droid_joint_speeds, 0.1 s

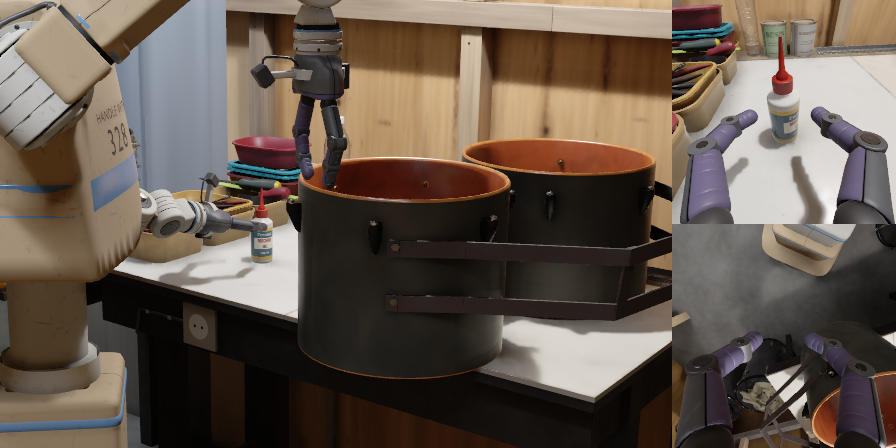R joints 132 -6 -106 88 -70 41 77, 344 -26 346, 1 -1 -100, -31 95 -1, 44, tips 0 -31 146, 0 30 147. L joints -25 26 28 83 13 -8 129, 300 733 86, 68 68 -27, 71 -71 0, 55, tips 0 36 146, 0 -35 147. Torso joints 519. Camera 170 -1391 628, 14 96 -25, 99 -14 1

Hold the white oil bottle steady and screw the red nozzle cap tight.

[0.00, -0.01, -0.01, -0.01, 0.00, 0.01, -0.01, 0.65, 0.000, 0.000, 0.000, 0.000, 0.000, 0.000, -0.42, -0.01, 0.00, 0.61, 0.16, -0.30, 0.11, 0.49, 0.000, 0.000, 0.000, 0.000, 0.000, 0.000, 0.000]
